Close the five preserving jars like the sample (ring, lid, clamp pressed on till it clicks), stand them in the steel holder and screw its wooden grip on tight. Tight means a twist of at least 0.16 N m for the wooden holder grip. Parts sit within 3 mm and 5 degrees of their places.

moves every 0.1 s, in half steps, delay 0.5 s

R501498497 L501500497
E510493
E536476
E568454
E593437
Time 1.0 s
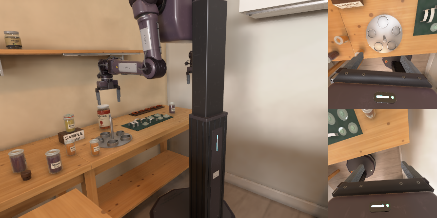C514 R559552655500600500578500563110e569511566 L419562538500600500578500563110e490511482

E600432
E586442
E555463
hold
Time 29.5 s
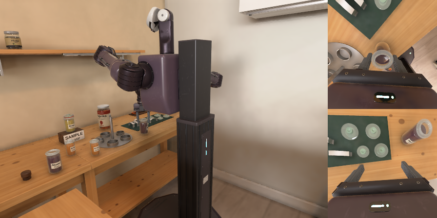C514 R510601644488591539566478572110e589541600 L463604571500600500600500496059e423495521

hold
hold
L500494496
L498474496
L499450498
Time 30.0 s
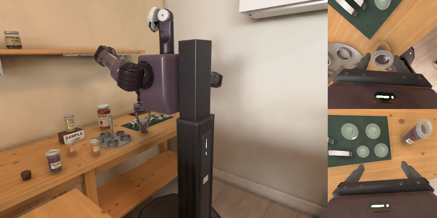C514 R510601644488591539566478572110e589541600 L463604571500600500600500496073e424495521

L498420496e502452480
L492404491500500500511e499442468
L458416472e475448447
L423438452e454462428
L401456442e447470416
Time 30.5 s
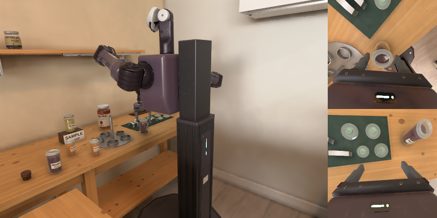C514 R510601644488591539566478572110e589541600 L463600571500600500600500496073e423492519

L397466437e450478413
L396470436e455482410
L396474436e464486411
L396482436e469492413
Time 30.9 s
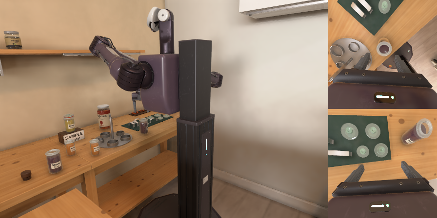C514 R510601644488591539566478572110e589541600 L457582567500600500600500496077e417481507

L396492434e475500417
L394502434e479506424
L400514438e481514436
L427546455e474538463
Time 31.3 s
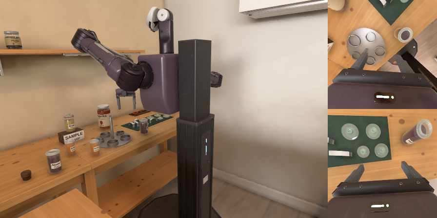C514 R510601643488591539566478572110e589541600 L434575554500600500600500496084e407476486

L459576474e468556492
L482580488e471556508
L496564495501500502500e476552510
L501534497e485534506
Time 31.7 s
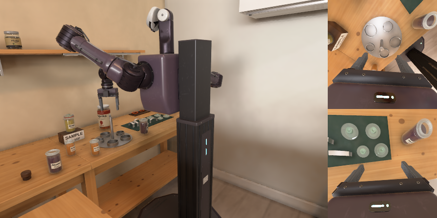C514 R510601643488591539566478572110e589541599 L411574540501600500600499495084e402478469

hold
hold
L502498499
hold
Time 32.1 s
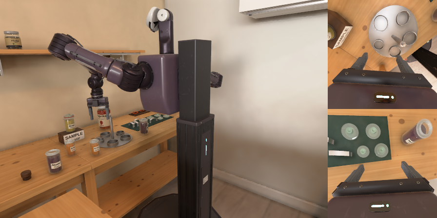C514 R510601644488591539566478572110e589541599 L403589535500600499600500496084e396490468

hold
B500503505
B501512519
B502523537
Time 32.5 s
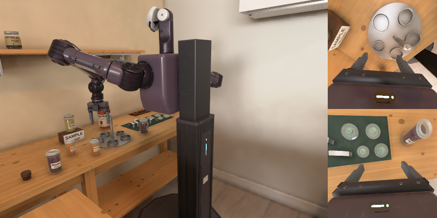C514 R510601643488591539566478572110e589541599 L403592535500600500600500496084e395491468

B503531550
B503534554
B503531548
B502522534
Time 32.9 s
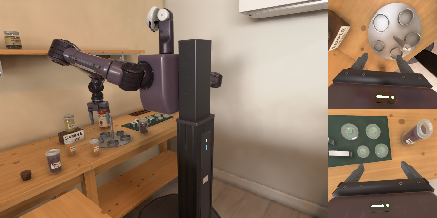C514 R508601643488591539565478573110e585541600 L402592533500600500600500497084e394491464

B501510517
B502506513
B505513525
B508524542
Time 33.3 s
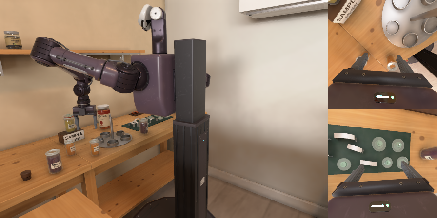C514 R475600630483591537554477581110e558540599 L387592505500600500599500512084e391491435

B510531553
B510532555
B509527546
B506517529
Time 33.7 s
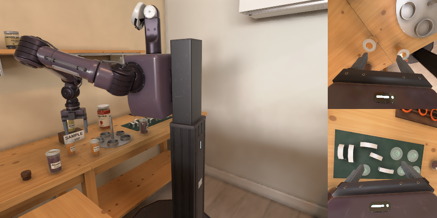C514 R464601624480591535549478585110e547541598 L384591495499600500598501518084e391491425

hold
hold
L504498504
hold
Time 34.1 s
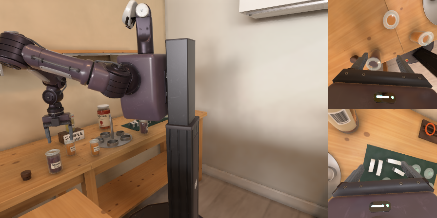C514 R431600605475591532534477591110e519540594 L372593465500600500594499533084e391491398

hold
hold
hold
hold
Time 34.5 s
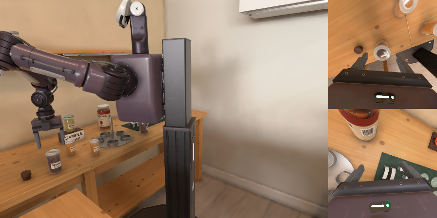C514 R426601602474591531532478592110e516541593 L372592460500600500593500536084e392491395

hold
hold
hold
hold
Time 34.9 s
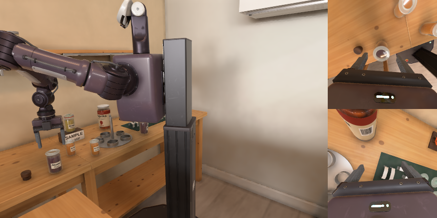C514 R426601602474591531532478592110e516541594 L372592460500600500593500536084e392491395

hold
L500522492
L498546486
L498548488
L500538494
L502526498
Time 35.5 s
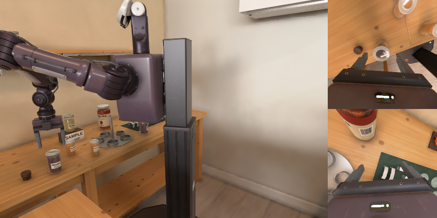C514 R426601602474591531532478592110e516541594 L372592460500600500593500536084e392491395

L502518500
hold
L502502498
L502500498502500500466
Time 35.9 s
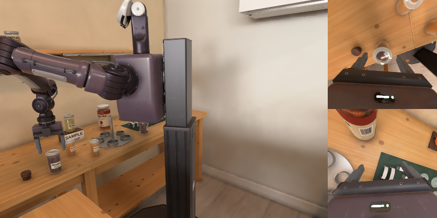C514 R426601602474591531532478592110e516541594 L371600458500600500593500536084e390496396

hold
L502500496500500500500
hold
L500498498
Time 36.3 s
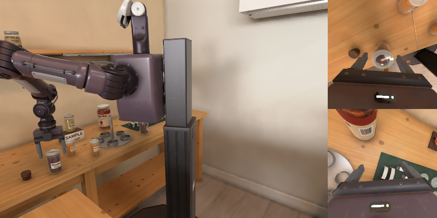C514 R426601602474591531532478592110e516541593 L371604458500600500593500536084e389497396

hold
hold
hold
R500484474498498498462e486454520 L502474498
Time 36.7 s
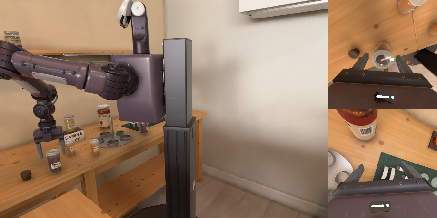C514 R426601602474591531532478592110e516541593 L371604458500600500593500536066e389498396

R497470448494496496500e468412534 L500450496
R495456422490494492500e446378539 L494436482500494500500
R491448408488492490500e426348529 L490432464500488500500
R485442404488490488500e410336511 L486434452500486500500
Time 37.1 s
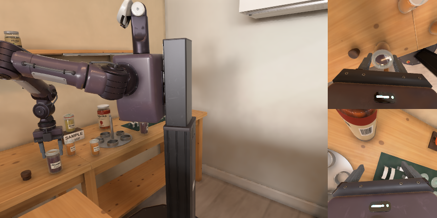C514 R426601602474591531532478592110e516541593 L371604458500600500593500536059e389498396

R479442406486490486500 L485440446500484500500
R465444406484490486500 L483442442500482500500e532482456
R447446409484490486500 L481438440500480500500e534482456
R431484417484488484500 L483436440500480500500e532488462
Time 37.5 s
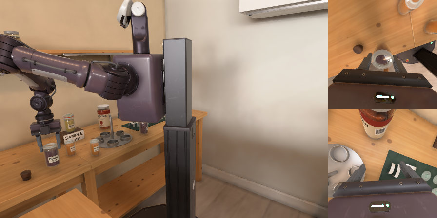C514 R424592587477594524527482595087e505516600 L370592455500600500592500540059e393492390

R421534429484488486500 L483440442500482500500e530492466
R419564443486490488500e372510465 L484452452500486500500e524494474
R420568457488490488500 L488460464500488500500e518488486
R432560469490492492500 L496474480498492502500e512488494
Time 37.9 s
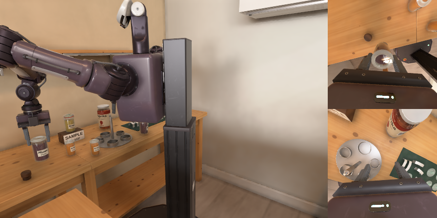C514 R416580568486598514518489598072e484488596 L366579442500600500585500552059e401488380

R446546477492494494500 L502486492e504492502
R468526488 L504494498500500500500
R488508496
R500500500498500502500
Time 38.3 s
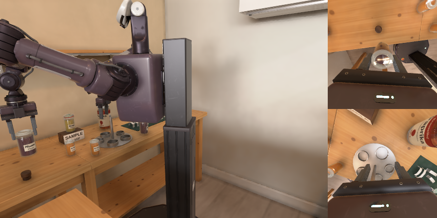C514 R399591554497600504510496599072e457486586 L363568431501600501579499562059e407487373

hold
hold
hold
R500500502 L502498502
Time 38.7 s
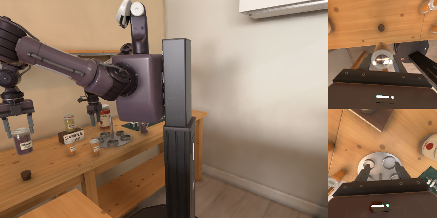C514 R391598551500600501507499600072e447489582 L362567430500600500578500563059e408486373

R500500504 L504496504
hold
hold
hold
B499498502
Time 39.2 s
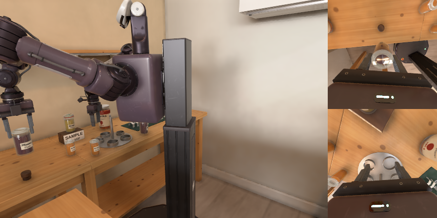C514 R391598551500600500507500600072e448490582 L362567430500600500578500563059e408486373

B494490514
B487478532
B481466547
B478460554
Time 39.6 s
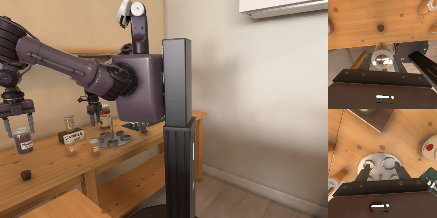C514 R391598552500600500507500600072e448490582 L363567430500600500578500563059e408486373

B479462552
B483470541
B490483523
hold
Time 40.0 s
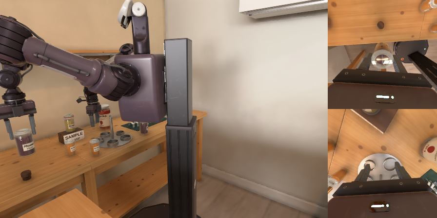C514 R390598549500600500500500600072e446490586 L370568427501600501574499568059e423486373

hold
hold
hold
hold
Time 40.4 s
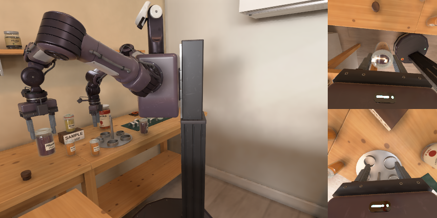C514 R393598548500600500486500599072e442490589 L390566424500600500563500577059e446486377

hold
hold
hold
hold
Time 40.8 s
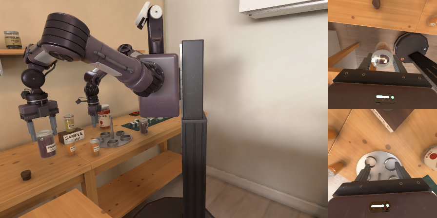C514 R392598547500600500486500599072e441490589 L389568423501600501563499578059e446486376

hold
R508486520
R513472542
R520460560
